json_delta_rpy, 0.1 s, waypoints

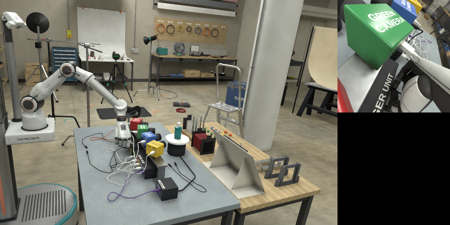R 638 -299 27, 5 19 -98, -9 -98 -20, 0, tips 22 55 154, 26 79 157, 9 64 89, -15 61 80, -31 60 72. Base. Camera 240 -1872 836, 39 87 -31, 92 -38 8

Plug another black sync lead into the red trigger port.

{"arm": {"position": {"x": 6.3, "y": 2.3, "z": 2.1}, "rotation": {"roll": -0.2, "pitch": 0.7, "yaw": 0.9}, "thumb": {"thumb_x": 6.5, "thumb_y": 24.3, "thumb_z": -13.9}, "index": {"index_x": 5.1, "index_y": -23.5, "index_z": -16.5}, "middle": {"middle_x": 0.0, "middle_y": 0.0, "middle_z": -0.1}, "ring": {"ring_x": -0.3, "ring_y": 0.4, "ring_z": -0.4}, "little": {"little_x": 0.9, "little_y": -0.8, "little_z": 0.6}}, "base": {"forward": 0.4, "left": 0.6, "turn_left": 0.1}}
